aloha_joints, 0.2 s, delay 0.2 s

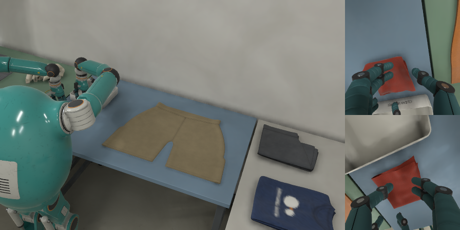R joints 96 24 -88 63 -80 76 -7, 521 0 874, -7 3 -100, -45 -89 0, 38, tips 0 -28 146, 12 27 147, -12 27 147. L joints 80 47 -73 105 -102 80 139, 440 87 870, 6 -6 -100, 44 90 -3, 38, tips 0 28 145, 12 -27 146, -12 -27 147. Torso joints 478. Base. Camera -1027 -789 2093, 79 14 -60, 23 -97 9
[1.393, 0.813, -1.275, 1.828, -1.783, 1.405, 2.425, 0.30, 0.000, 0.028, 0.145, 0.012, -0.027, 0.146, -0.012, -0.027, 0.147, 1.683, 0.424, -1.539, 1.098, -1.388, 1.335, -0.119, 0.30, 0.000, -0.028, 0.146, 0.012, 0.027, 0.147, -0.012, 0.027, 0.147, 0.478, 0.000, 0.000, 0.000]

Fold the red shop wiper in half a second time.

[1.382, 0.718, -1.284, 1.787, -1.845, 1.414, 2.683, 0.30, 0.000, 0.027, 0.145, 0.012, -0.027, 0.147, -0.012, -0.027, 0.147, 1.683, 0.215, -1.537, 0.789, -1.387, 1.395, -0.442, 0.30, 0.000, -0.028, 0.146, 0.012, 0.027, 0.147, -0.012, 0.027, 0.147, 0.478, 0.000, 0.000, -0.001]
